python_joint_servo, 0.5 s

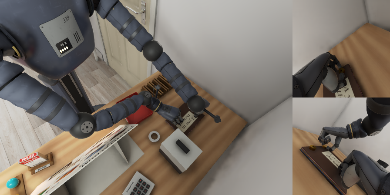R joints 40 -4 -86 63 -32 -64 98, 571 122 21, 52 5 -85, 85 6 52, 0, tips 21 44 80, 17 51 125, 6 44 75, -10 40 66, -22 39 60. L joints 51 7 -53 41 7 -87 105, 651 225 15, 0 0 -100, -27 -96 0, 7, tips 17 -31 106, 18 -62 108, 6 -43 71, -10 -40 63, -21 -40 57. Torso joints 761. Base. Camera 575 -278 743, -25 51 -82, 87 49 3
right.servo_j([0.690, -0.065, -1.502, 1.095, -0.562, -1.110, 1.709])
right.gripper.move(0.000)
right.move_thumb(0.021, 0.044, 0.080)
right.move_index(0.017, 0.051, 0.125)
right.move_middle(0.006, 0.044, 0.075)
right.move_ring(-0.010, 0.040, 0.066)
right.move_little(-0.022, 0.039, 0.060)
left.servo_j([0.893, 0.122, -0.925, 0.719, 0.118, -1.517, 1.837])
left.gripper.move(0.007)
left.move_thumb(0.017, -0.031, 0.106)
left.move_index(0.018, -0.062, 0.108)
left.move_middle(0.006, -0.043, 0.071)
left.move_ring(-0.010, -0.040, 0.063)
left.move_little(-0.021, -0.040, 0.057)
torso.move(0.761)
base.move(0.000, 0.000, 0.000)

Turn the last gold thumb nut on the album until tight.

right.servo_j([0.683, -0.077, -1.506, 1.043, -0.550, -1.083, 1.719])
right.move_thumb(0.021, 0.045, 0.080)
right.move_index(0.018, 0.045, 0.123)
right.move_middle(0.006, 0.044, 0.074)
left.servo_j([0.800, 0.486, -1.088, 1.167, 0.359, -0.999, 1.094])
left.gripper.move(0.000)
left.move_thumb(0.019, -0.048, 0.097)
left.move_index(0.022, -0.043, 0.097)
left.move_middle(0.006, -0.044, 0.066)
left.move_ring(-0.010, -0.041, 0.057)
left.move_little(-0.021, -0.040, 0.053)
